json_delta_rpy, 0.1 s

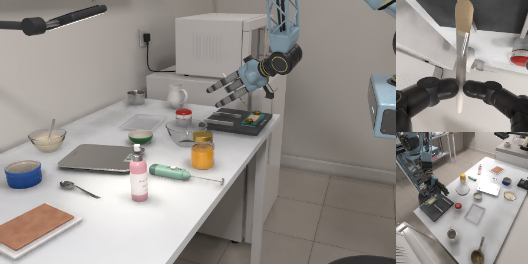R 628 -253 149, 73 -47 -49, 41 88 -24, 4, tips 0 -16 159, 30 94 176, 0 11 160, -30 95 176. Camera 264 1147 492, 32 -89 -34, -94 -34 0

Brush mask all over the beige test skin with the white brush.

{"arm": {"grip": 0.00}}
